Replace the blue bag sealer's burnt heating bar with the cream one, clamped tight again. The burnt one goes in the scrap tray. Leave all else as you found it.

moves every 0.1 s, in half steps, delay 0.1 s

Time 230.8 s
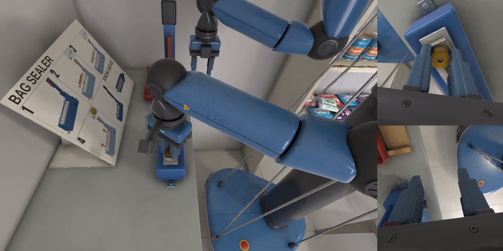C549 R518596396500600500600500504046e593548368 L494607318500600500419500559024e563546278

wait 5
L500496500500530500500
L500496500500554500500
L500498500500540500500
hold
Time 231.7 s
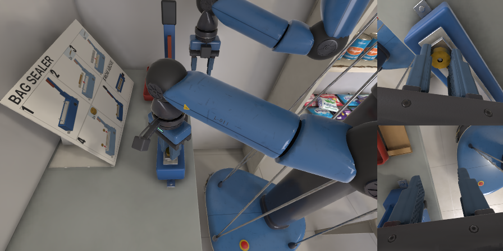C549 R518596396500600500600500504046e593548368 L494607318500600500433500574024e563546278

hold
L500498500500502500516
hold
hold
hold
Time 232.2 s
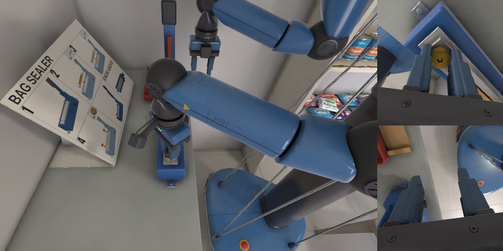C549 R518596396500600500600500504046e593548368 L494607318500600500437500577024e563546278

hold
hold
hold
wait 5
L510476501500502500500
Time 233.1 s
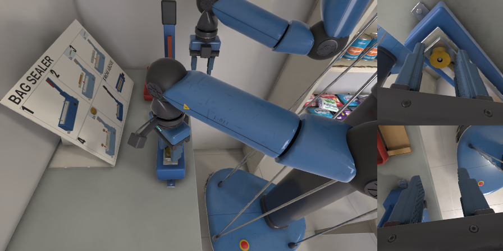C549 R518596396500600500600500504046e593548368 L494606318500600500437500578040e563546278

L524452502500504500500
L557456503500510500500
L588472504500518500500
L604482504500520500500
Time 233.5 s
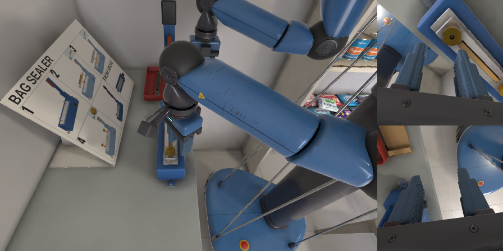C549 R518596396500600500600500504046e593548368 L502598318500600500442500581040e568547276

L604486504500520500500
L588490504498516499500
L563494503500512497500
L533498501
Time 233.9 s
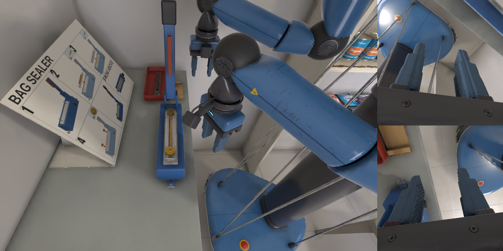C549 R519595396500600500600500504046e593548368 L523595319499600500453500588040e582549268

L510500501
L502500501
L502500501500502500500
hold
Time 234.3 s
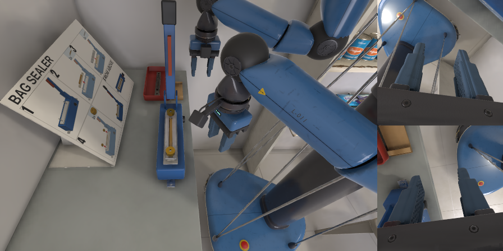C549 R518596396500600500600500504046e593548368 L525595319500600500455500589040e584549266

L501500498500500500500
hold
hold
hold
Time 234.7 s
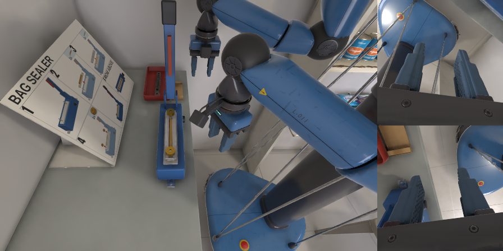C549 R518595396500600500600500504046e593548368 L525595319500600500455500589040e584549266

hold
hold
hold
hold
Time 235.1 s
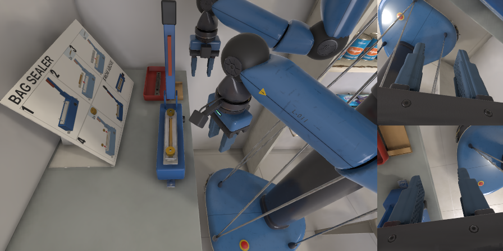C549 R518596396500600500600500504046e593548368 L525595319500600500455500589040e584549266

hold
hold
hold
hold
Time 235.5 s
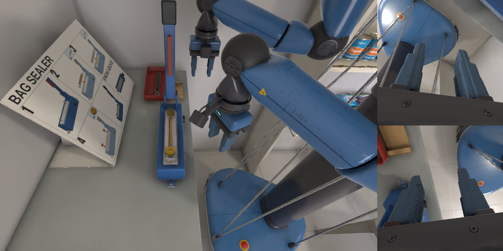C549 R518595396500600500600500504046e593548368 L525595319500600500455500589040e584549266

done
